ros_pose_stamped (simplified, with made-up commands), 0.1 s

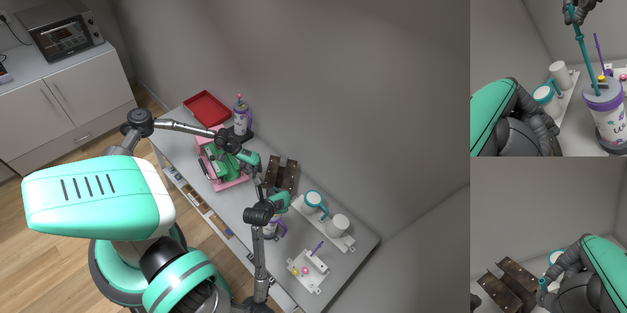R 471 -129 376, 40 58 -71, 82 -57 0, 0, tips 15 37 124, 16 56 126, 6 44 71, -10 41 62, -21 39 57. L 496 4 286, -5 -34 -94, -59 77 -24, 0, tips 21 -44 80, 18 -48 125, 6 -43 74, -10 -40 66, -22 -39 60. Base. Camera 33 -390 1265, 39 43 -81, 75 -66 1
right_pose: {position: {x: 0.4707, y: -0.1289, z: 0.3760}, orientation: {x: -0.819, y: -0.431, z: -0.336, w: 0.177}}
right_gripper: {position: 0.0000}
right_thumb: {thumb_x: 0.0151, thumb_y: 0.0368, thumb_z: 0.1241}
right_index: {index_x: 0.0160, index_y: 0.0563, index_z: 0.1257}
right_middle: {middle_x: 0.0065, middle_y: 0.0438, middle_z: 0.0706}
right_ring: {ring_x: -0.0099, ring_y: 0.0409, ring_z: 0.0625}
right_little: {little_x: -0.0208, little_y: 0.0391, little_z: 0.0567}
left_pose: {position: {x: 0.4960, y: 0.0041, z: 0.2863}, orientation: {x: 0.302, y: -0.938, z: 0.154, w: 0.078}}
left_gripper: {position: 0.0000}
left_thumb: {thumb_x: 0.0214, thumb_y: -0.0443, thumb_z: 0.0801}
left_index: {index_x: 0.0177, index_y: -0.0476, index_z: 0.1245}
left_middle: {middle_x: 0.0059, middle_y: -0.0434, middle_z: 0.0742}
left_ring: {ring_x: -0.0100, ring_y: -0.0399, ring_z: 0.0659}
left_little: {little_x: -0.0222, little_y: -0.0385, little_z: 0.0596}
base: {forward: 0.0000, left: 0.0000, turn_left: 0.000}

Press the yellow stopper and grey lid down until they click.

right_pose: {position: {x: 0.4704, y: -0.1285, z: 0.3432}, orientation: {x: -0.819, y: -0.430, z: -0.336, w: 0.177}}
right_gripper: {position: 0.0004}
right_thumb: {thumb_x: 0.0153, thumb_y: 0.0406, thumb_z: 0.1231}
right_index: {index_x: 0.0161, index_y: 0.0529, index_z: 0.1247}
right_middle: {middle_x: 0.0064, middle_y: 0.0437, middle_z: 0.0706}
right_ring: {ring_x: -0.0100, ring_y: 0.0407, ring_z: 0.0624}
right_little: {little_x: -0.0204, little_y: 0.0390, little_z: 0.0566}
left_pose: {position: {x: 0.4961, y: 0.0041, z: 0.2863}, orientation: {x: 0.302, y: -0.938, z: 0.154, w: 0.078}}
left_thumb: {thumb_x: 0.0217, thumb_y: -0.0445, thumb_z: 0.0808}
left_index: {index_x: 0.0173, index_y: -0.0479, index_z: 0.1242}
left_middle: {middle_x: 0.0058, middle_y: -0.0436, middle_z: 0.0742}
left_ring: {ring_x: -0.0101, ring_y: -0.0401, ring_z: 0.0662}
left_little: {little_x: -0.0217, little_y: -0.0392, little_z: 0.0600}
base: {forward: 0.0001, left: -0.0001, turn_left: 0.000}
